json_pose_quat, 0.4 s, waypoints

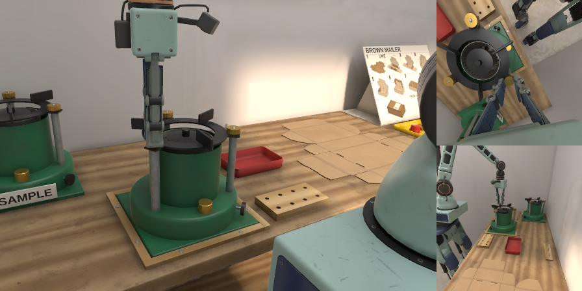R 387 182 201, -1 1 -100, -97 25 1, 23. Base. Camera -112 361 398, 79 -48 -39, -50 -87 5
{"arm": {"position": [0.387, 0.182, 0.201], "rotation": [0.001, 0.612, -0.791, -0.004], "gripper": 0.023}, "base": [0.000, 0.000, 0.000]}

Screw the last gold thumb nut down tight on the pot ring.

{"arm": {"position": [0.389, 0.180, 0.201], "rotation": [0.002, 0.385, -0.923, 0.001], "gripper": 0.034}}
